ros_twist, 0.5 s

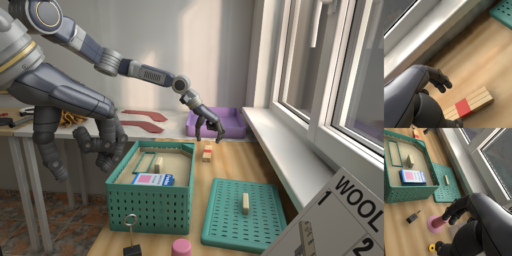R 402 -219 253, 0 0 -100, 71 71 0, 38, tips 15 20 124, 24 73 126, 7 73 125, -10 40 66, -22 39 60. L 579 398 72, -1 0 -100, -100 7 1, 57, tips 15 -11 124, 24 -83 125, 6 -83 125, -10 -40 66, -22 -39 60. Base. Camera 560 -505 403, -5 95 -30, 100 6 2

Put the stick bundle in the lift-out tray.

right_twist: {linear: {x: 0.000, y: 0.000, z: 0.000}, angular: {x: 0.00, y: 0.00, z: 0.00}}
right_gripper: {position: 0.038}
right_thumb: {thumb_x: 0.000, thumb_y: 0.000, thumb_z: 0.000}
right_index: {index_x: 0.000, index_y: 0.000, index_z: 0.000}
right_middle: {middle_x: 0.000, middle_y: 0.000, middle_z: 0.000}
right_ring: {ring_x: 0.000, ring_y: 0.000, ring_z: 0.000}
right_little: {little_x: 0.000, little_y: 0.000, little_z: 0.000}
left_twist: {linear: {x: 0.000, y: 0.000, z: -0.027}, angular: {x: 0.00, y: 0.00, z: 0.00}}
left_gripper: {position: 0.047}
left_thumb: {thumb_x: 0.000, thumb_y: -0.010, thumb_z: 0.000}
left_index: {index_x: 0.000, index_y: 0.011, index_z: 0.000}
left_middle: {middle_x: 0.000, middle_y: 0.009, middle_z: 0.000}
left_ring: {ring_x: 0.000, ring_y: 0.000, ring_z: 0.000}
left_little: {little_x: 0.000, little_y: 0.000, little_z: 0.000}
cmd_vel: {linear: {x: 0.000, y: 0.000}, angular: {z: 0.000}}
